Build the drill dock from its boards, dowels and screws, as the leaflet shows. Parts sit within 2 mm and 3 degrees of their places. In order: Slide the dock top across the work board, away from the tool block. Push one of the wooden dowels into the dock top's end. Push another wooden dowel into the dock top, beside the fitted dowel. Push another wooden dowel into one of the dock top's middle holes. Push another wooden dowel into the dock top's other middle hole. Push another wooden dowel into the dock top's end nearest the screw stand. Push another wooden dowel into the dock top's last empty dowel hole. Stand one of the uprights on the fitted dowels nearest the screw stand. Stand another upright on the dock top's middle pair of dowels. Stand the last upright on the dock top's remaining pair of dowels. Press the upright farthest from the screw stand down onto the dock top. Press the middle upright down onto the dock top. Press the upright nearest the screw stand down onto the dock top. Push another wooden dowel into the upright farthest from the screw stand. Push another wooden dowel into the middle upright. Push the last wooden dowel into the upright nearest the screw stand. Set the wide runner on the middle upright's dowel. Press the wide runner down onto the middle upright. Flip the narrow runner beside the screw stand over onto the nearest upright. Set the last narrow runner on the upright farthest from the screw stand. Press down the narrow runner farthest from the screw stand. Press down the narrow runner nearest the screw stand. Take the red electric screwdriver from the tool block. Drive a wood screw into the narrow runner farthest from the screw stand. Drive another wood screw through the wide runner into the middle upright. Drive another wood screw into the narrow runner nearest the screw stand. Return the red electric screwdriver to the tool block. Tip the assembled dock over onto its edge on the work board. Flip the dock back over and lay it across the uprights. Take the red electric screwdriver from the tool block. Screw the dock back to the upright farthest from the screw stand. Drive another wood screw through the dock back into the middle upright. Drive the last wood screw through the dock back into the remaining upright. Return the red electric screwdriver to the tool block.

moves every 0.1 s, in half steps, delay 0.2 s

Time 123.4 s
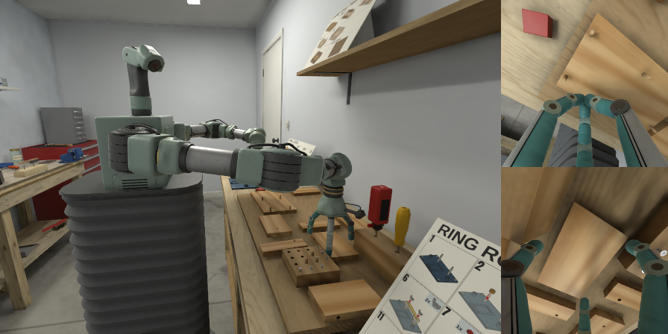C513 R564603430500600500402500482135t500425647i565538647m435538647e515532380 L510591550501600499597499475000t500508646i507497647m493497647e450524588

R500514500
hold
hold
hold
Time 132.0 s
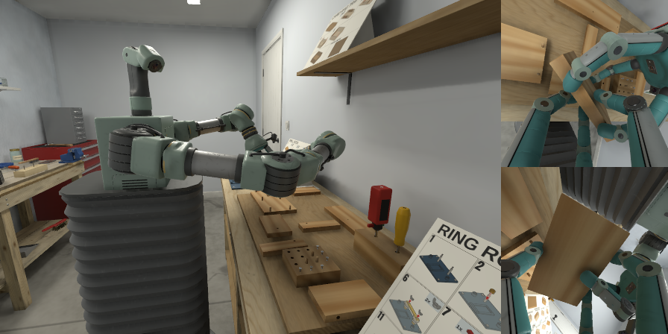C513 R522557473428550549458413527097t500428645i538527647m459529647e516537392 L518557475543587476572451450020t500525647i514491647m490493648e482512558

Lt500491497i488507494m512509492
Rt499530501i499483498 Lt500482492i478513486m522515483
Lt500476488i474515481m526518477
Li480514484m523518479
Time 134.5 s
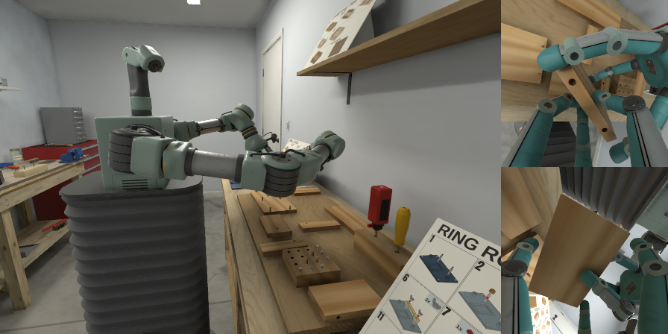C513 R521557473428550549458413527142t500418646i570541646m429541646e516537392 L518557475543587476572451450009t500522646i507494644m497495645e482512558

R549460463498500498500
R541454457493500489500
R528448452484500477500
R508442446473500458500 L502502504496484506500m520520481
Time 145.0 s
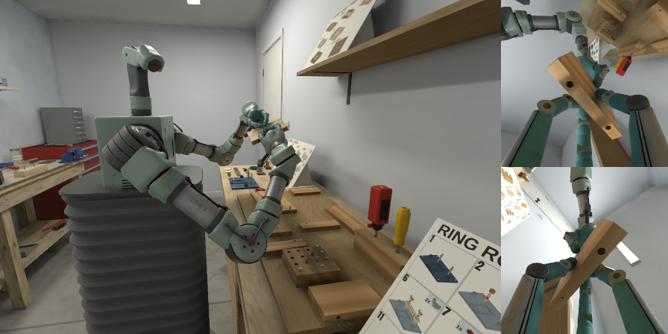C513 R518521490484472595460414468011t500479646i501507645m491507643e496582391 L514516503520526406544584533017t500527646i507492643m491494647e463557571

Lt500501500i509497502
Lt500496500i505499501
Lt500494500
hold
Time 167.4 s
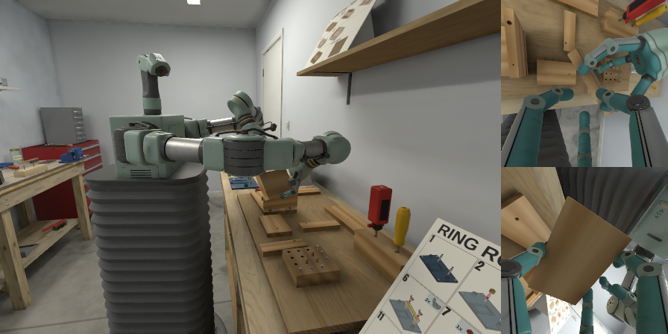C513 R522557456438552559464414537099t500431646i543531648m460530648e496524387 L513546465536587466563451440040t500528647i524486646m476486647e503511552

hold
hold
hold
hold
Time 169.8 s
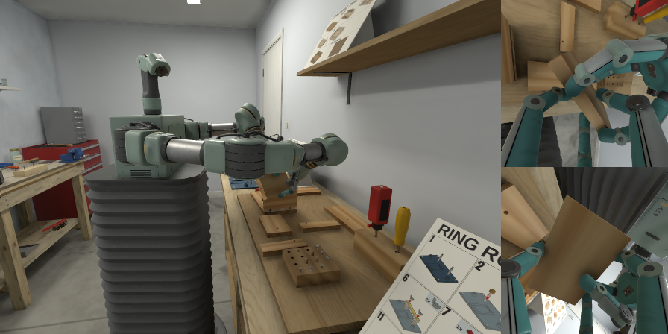C513 R521557458437550560464413534099t500430646i543530648m460529647e496526387 L518557462534587464565451442040t500528647i524486646m476486647e504520550

Lt500495500i496502500m504502500
Lt500495500i496503500m504502500
Rm501484499 Lt500495500i496503500m504502500
Lt500499500i496503500m504503500
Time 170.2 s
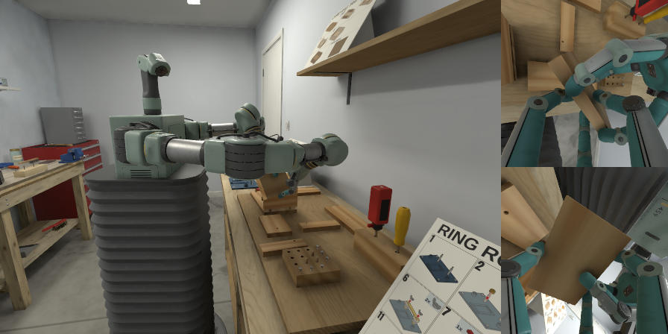C513 R521557458437550560464413534099t500430646i543530648m460529647e496526387 L518557462534587464565451442030t500523647i520488647m480488647e504520550

Li495503500m504503500
Li500500499m505503500
Lt500500499m505503499
Lm505504499
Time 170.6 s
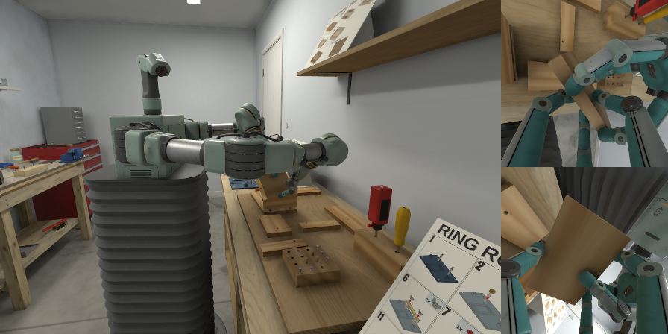C513 R521557458437550560464413534099t500429645i543529648m460529647e496526387 L518557462534587464565451442024t500522647i516491647m484490647e504520550

Li501500500m505504499
Li501500501
Lm505504500
Lm505505499
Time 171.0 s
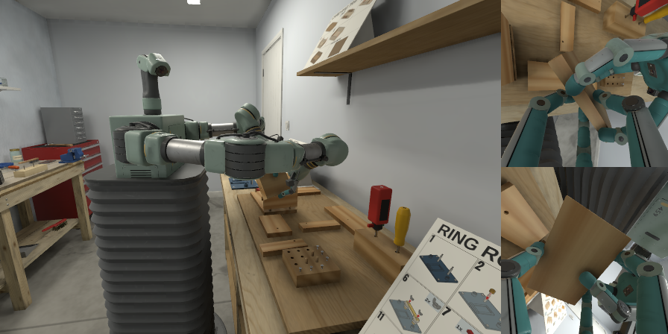C513 R521557458437550560464413534099t500429645i543529648m460529647e496525387 L518557462534587464565451442023t500523647i517490646m488491647e504520550

Ri496482499m500484499 Lm506505499
Lm507506499
Lt500494498i493504497m508507495
Lt500485494i482510490m518513486
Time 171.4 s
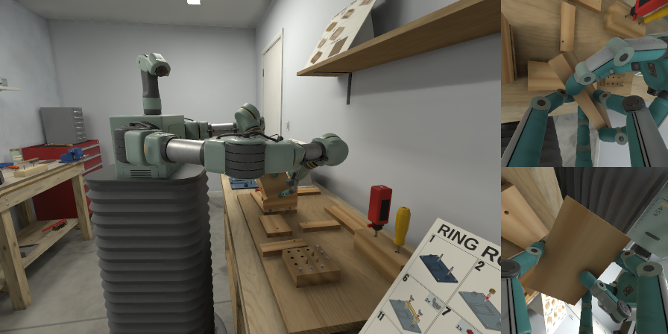C513 R521557458437550560464413534099t500429645i543529648m459528647e496525387 L518557462534587464565451442021t500523647i518490647m491492648e504520550

Lt500478489i474515483m525518477
Lt500476488m523519478
Lt500476488i482513487m521519480
Li480513485
hold
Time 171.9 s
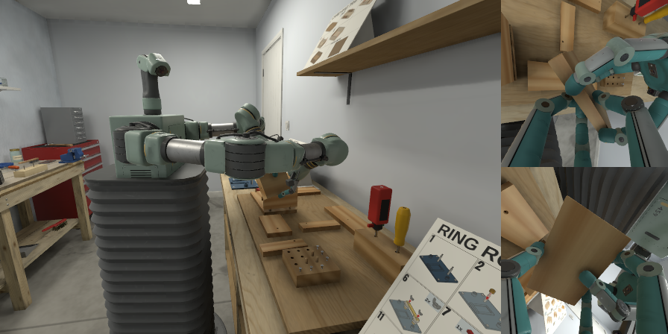C513 R521557458437549560464413534099t500429645i543529648m459528647e496525387 L518557462534587464565451442010t500521646i509493643m498493645e504520550

Lm520520480
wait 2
Rt500514502i496494500m502495500
Rt500499500i500500501m501500500
Rt500498500i502500500m499500500
Rt500497500i503500500m497500500 Lt500476487m519520481
Rt500497500i504501500m495501500
Rt500496500i511503500m487504500
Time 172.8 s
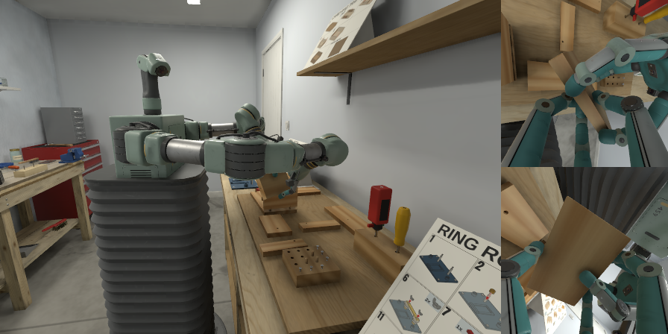C513 R521557458437549560464413534103t500427645i543531648m459530647e496526387 L518557462534587464565451442010t500521646i508493643m498493645e504520550

Rt500493500i521507498m476509498
Rt500492501i526510497m473511498
Rt500495501i517507498m483507499 Lm518521482
Rt500500501i507503499m494502500
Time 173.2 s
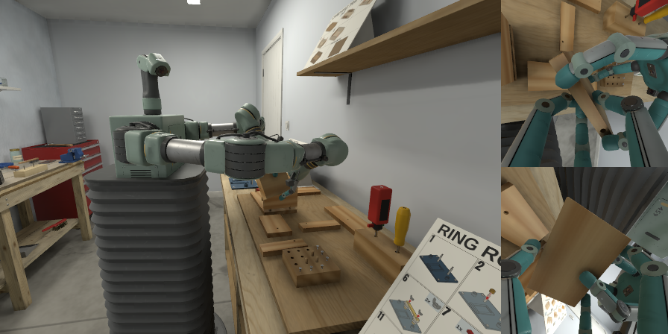C513 R521557458437550560464413534131t500420645i559536648m440537647e496526387 L518557462534587464565451442010t500521646i508493643m498493645e504520550

hold
Ri499499500
R505490492t500501500
R522476478i500499500
R537462459498500498500
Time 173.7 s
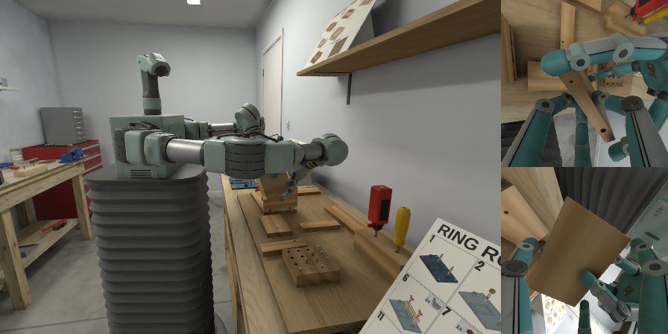C513 R521557458437550560464413534142t500418646i570541646m429541647e496525387 L518557462534587464565451442010t500521646i508493643m498493645e504520550

R544452447496500496500
R529444436487500485500 Lm517522482
R500438424474500472500
R469430409461500457500 L497494512498494502500
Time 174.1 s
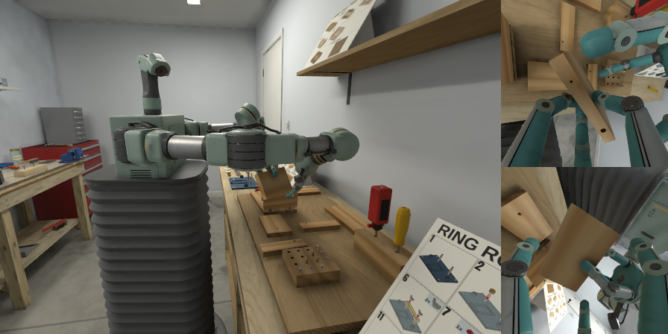C513 R527552451438551559463414535142t500419646i571541646m429541647e497521389 L518557462534587464565451442010t500521646i508493643m498493645e504520550

R445426400452500446500 L498486528495480510500
R434424393446500440500 L502476556492458522500
R432424393442500438500 L506466585488432533500
R432426393442500438500 L509464603485416541500t501475486m516522483
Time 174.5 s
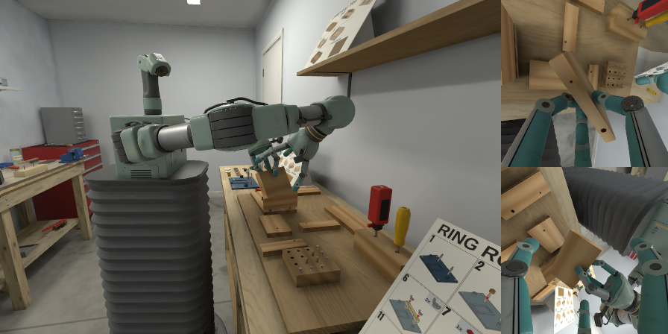C513 R523542436452575546446434551142t500419646i571541646m429541647e490508379 L519556464533588465569452446010t500521646i508493643m498493645e504520551

R433426395442500440500 L510468605485410541500e484504561
R439434403446500444500 L509478595487412539500e487512547
R448444418455500455500 L508486585489412537500e487510541
R462460441468500468500 L506490577491410535500e490508533
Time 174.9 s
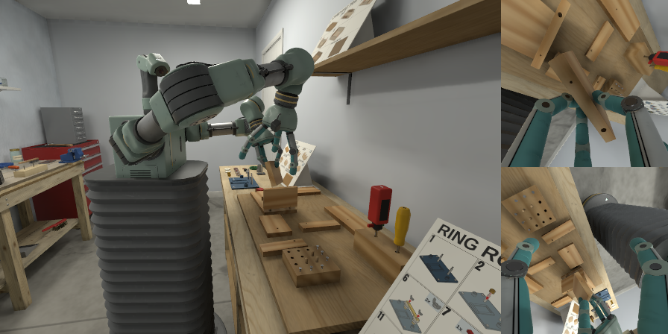C513 R513531418482597518430475567142t500419646i571541646m429541647e473493365 L520551479528592472593467486010t500521646i508493643m498493645e502519561

R478478468481500483500 L506494577491406535500e487508535
L508496577494404534500
L508498579496402532500
R498496504 L508498579498402530500t501475486m515523484
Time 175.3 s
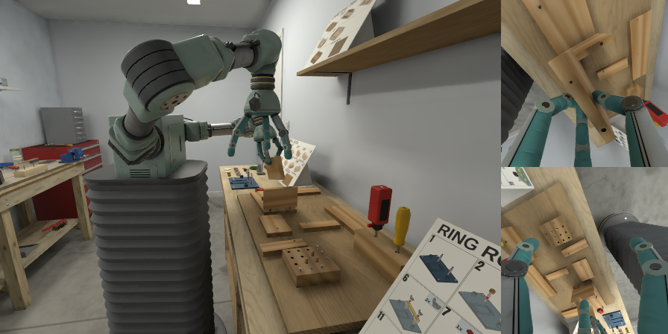C513 R508525408500600501428499569142t500419646i571541646m429541647e462486359 L522550492521596479593487535010t500521646i508493643m498493645e500521567

L506496579500404528500
L506504577502406524500e483488535
L507516575502410522500e481496539
L506538577505414518500e479506543
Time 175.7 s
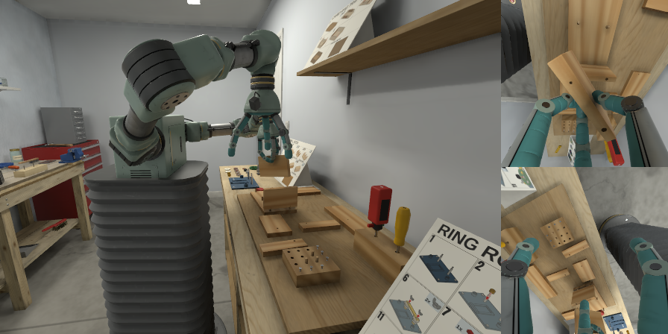C513 R508525408500600500428500569142t500419646i571541646m429541647e461486359 L524550504513598488562502579010t500521646i508493643m497494645e498521572

L508564583505416516500e477528546
L508588587507420515500e475546544
L508602587507424513500t500477488m524518478e470554548
L507608575507436511500e473558538
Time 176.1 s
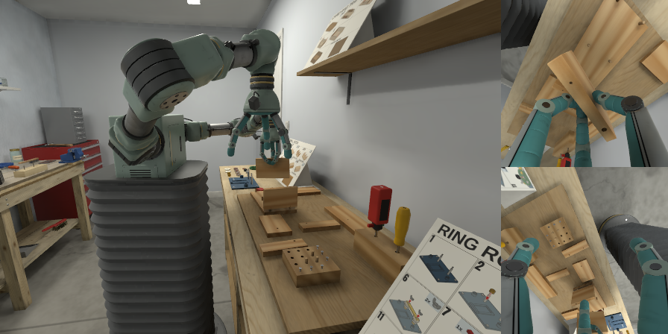C513 R508525408500600500428500569142t500419646i571541646m429541647e461486359 L525557517507600495518504598010t500521646i507493643m497494645e495521579

L506602557505452508500e478558526
L501582536504470504500e485550515
L499550518502484502500e491530507
L497522508e498514500
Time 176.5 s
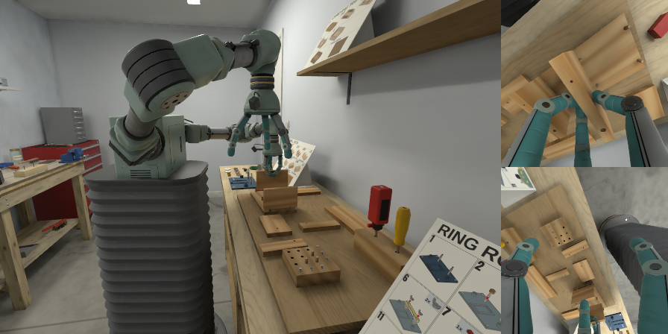C513 R508525408500600500428500569142t500419646i571541646m429541647e461486359 L527575528501600500483500599010t500521646i508493643m498493645e490530586

hold
hold
Lm522519479
L498498500500500500500
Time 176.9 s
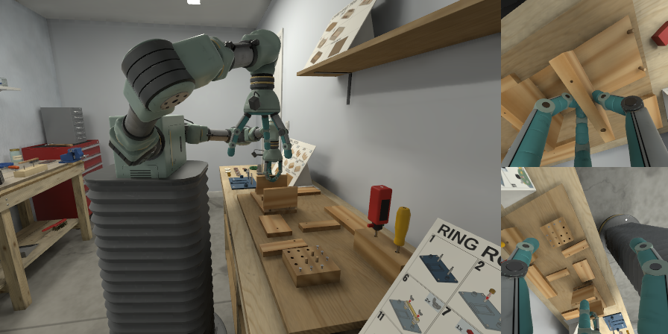C513 R508525408500600500428500569142t500419646i571541646m429541647e461486359 L527579530501600501479500598010t500521646i508493643m498493645e489534588

L496504498502496500500
L496512496504494500500
L496518496
L496520498502496498500
L496520500
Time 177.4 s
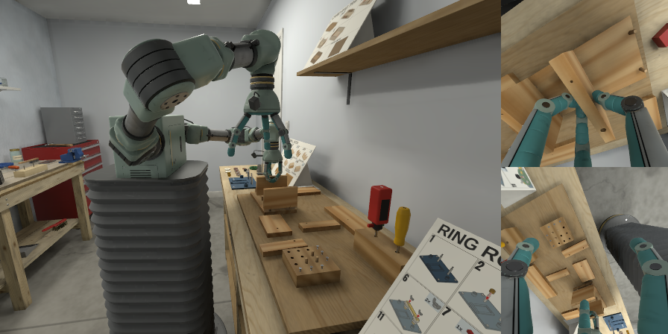C513 R508525408500600500428500569142t500419646i571541646m429541647e461486359 L527581530501600502477498597010t500521646i508493643m498493645e489535587

L496522500
L498526500
L498528500
L498528500
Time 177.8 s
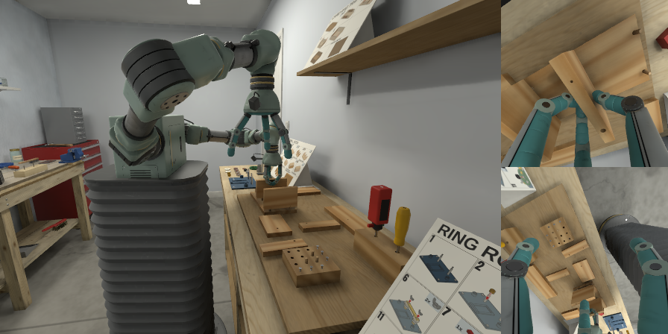C513 R508525408500600500428500569142t500419646i571541646m429541647e461486359 L527584529502600502475498597010t500521646i508494643m498494645e489537587

L498524500500500502500
Lm522518479
hold
hold
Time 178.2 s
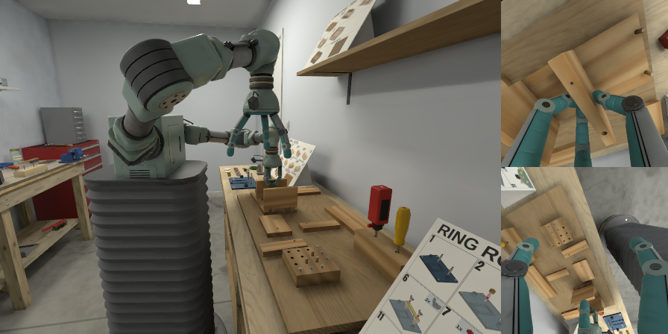C513 R508525408500600500428500569142t500419646i571541646m429541647e462486359 L527586529502600503475498597009t500522646i508494642m498494645e489538587

L496514500
hold
hold
hold
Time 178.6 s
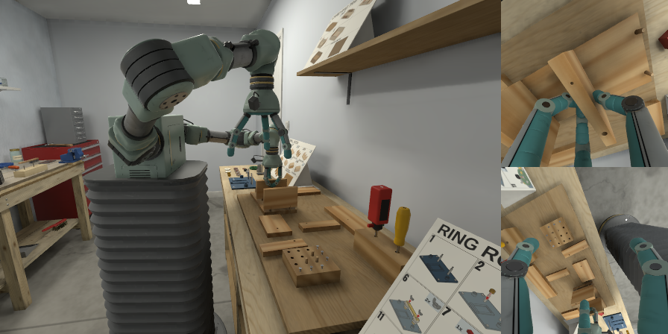C513 R508525408500600500428500569142t500419646i571541646m429541647e462486359 L527586529502600503475498597009t500522646i508494642m498494644e489538587

hold
hold
hold
hold
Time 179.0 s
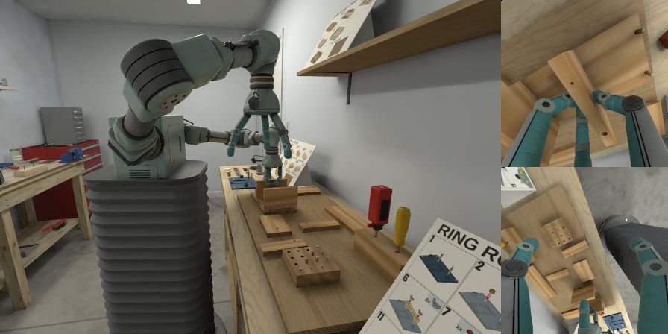C513 R508525408500600500428500569142t500419646i571541646m429541647e462486359 L527586529502600503475498597009t500522646i508494642m498494644e489538587

hold
hold
Lt500485494i488508493m514511489
Lt500497499i498502499m503502498
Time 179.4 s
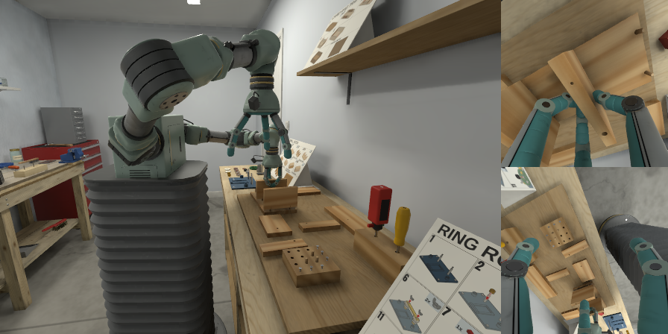C513 R508525408500600500428500569142t500419646i571541646m429541647e462486359 L527586529502600503475498597009t500522646i508494642m498494644e489538587

Lt500501500i501500500m499500500
Lt500502500i502499500m498499500
Lt500503500i502499500m498499500
Lt500505500i506497501m493497500
